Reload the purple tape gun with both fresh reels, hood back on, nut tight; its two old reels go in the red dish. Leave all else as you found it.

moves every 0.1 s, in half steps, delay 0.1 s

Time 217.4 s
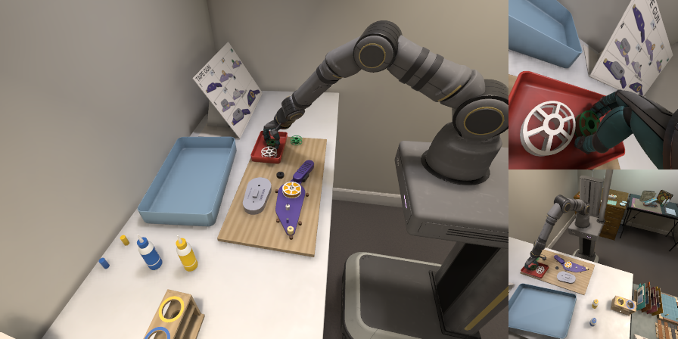C540 R502654473500600501443499582042t513510604i518565606m503565605e563553416

R499498502t500498500i500503500m500503500
R499480502500502500500t500495500i500507500m500508500e514486512
R502460501500506500500t500493500i500511500m500511500e522472509
R508448502500516500500i500507500m500507500e521466497
R521450502500528500500t500497500
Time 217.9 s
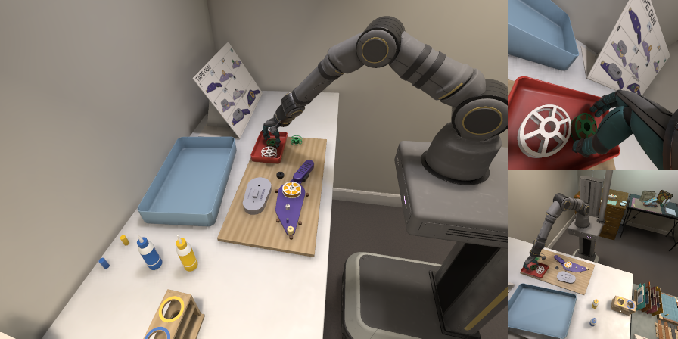C540 R502649473500600501446499584059t513504605i518576606m503576605e566550417

R545462504498538499500
R572474507498544499500
R593486510498546499500
R599496511500546500500
R584508510501544498500
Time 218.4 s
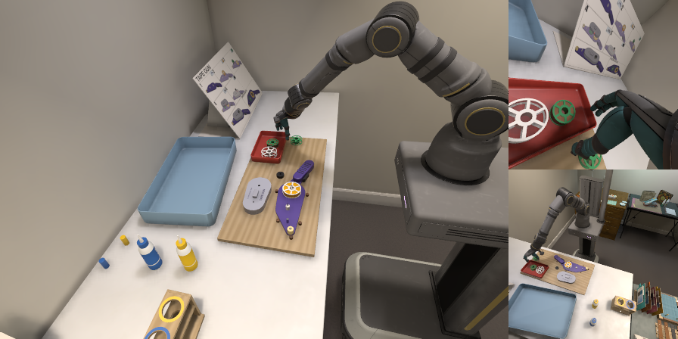C540 R517644475499600500474500596061t513503604i518576606m503576605e568543410

R563516509501540498500
R536514504501528498500
hold
hold
hold
